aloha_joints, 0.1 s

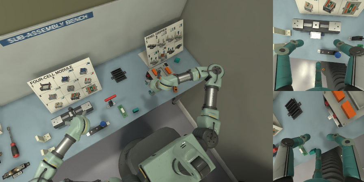R joints 104 50 -107 127 -137 89 30, 485 -217 212, 39 0 -92, -83 -42 -36, 52, tips 0 -34 147, 29 17 147, -29 17 146. L joints 109 61 -109 123 -134 92 -18, 493 315 236, 39 9 -92, 54 -83 15, 92, tips 0 54 147, 46 -27 147, -46 -27 147. Torso joints 452. Base. Camera 180 207 1218, 29 -29 -91, -52 -85 10
[1.901, 1.058, -1.901, 2.154, -2.342, 1.604, -0.310, 0.65, 0.000, 0.054, 0.147, 0.046, -0.027, 0.147, -0.046, -0.027, 0.147, 1.807, 0.865, -1.865, 2.224, -2.386, 1.560, 0.526, 0.37, 0.000, -0.034, 0.147, 0.029, 0.017, 0.147, -0.029, 0.017, 0.146, 0.452, 0.000, 0.000, 0.000]

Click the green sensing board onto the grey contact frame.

[1.900, 1.058, -1.901, 2.154, -2.343, 1.603, -0.309, 0.65, 0.000, 0.055, 0.147, 0.047, -0.028, 0.147, -0.047, -0.028, 0.147, 1.697, 0.790, -1.745, 2.250, -2.452, 1.633, 1.010, 0.37, 0.000, -0.034, 0.147, 0.030, 0.018, 0.147, -0.029, 0.017, 0.146, 0.453, 0.000, 0.000, 0.000]
